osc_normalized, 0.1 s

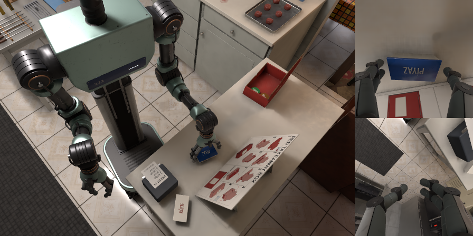R 398 -253 1032, 29 -12 -95, 49 87 4, 25, tips 0 -22 146, 12 21 147, -12 21 147. L 432 232 877, 20 -2 -98, 12 99 0, 124, tips 0 71 145, 12 -70 147, -12 -70 147. Base. Camera 744 -139 2024, -41 27 -87, 52 85 1

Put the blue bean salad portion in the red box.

[0.000, 0.000, 0.000, 0.000, 0.000, 0.000, 0.60, 0.000, 0.000, 0.000, 0.000, 0.000, 0.000, 0.000, 0.000, 0.000, 0.000, -0.001, -0.007, 0.000, 0.000, 0.000, -0.97, 0.000, 0.000, 0.000, 0.000, 0.000, 0.000, 0.000, 0.000, 0.000, 0.000, 0.000, 0.000]
